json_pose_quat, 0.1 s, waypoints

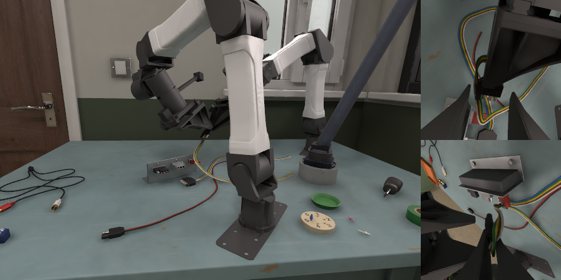R 293 119 126, 8 78 -63, -29 -58 -76, 8. L 296 142 139, -28 -48 -83, -95 26 17, 46. Camera -74 677 262, 53 -81 -25, -84 -55 2
{"right": {"position": [0.293, 0.119, 0.126], "rotation": [0.431, -0.890, 0.148, 0.027], "gripper": 0.008}, "left": {"position": [0.296, 0.142, 0.139], "rotation": [0.269, 0.601, -0.746, 0.103], "gripper": 0.046}}

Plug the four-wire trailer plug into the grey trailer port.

{"right": {"position": [0.293, 0.122, 0.128], "rotation": [0.428, -0.891, 0.150, 0.027], "gripper": 0.000}, "left": {"rotation": [0.267, 0.601, -0.746, 0.104]}}
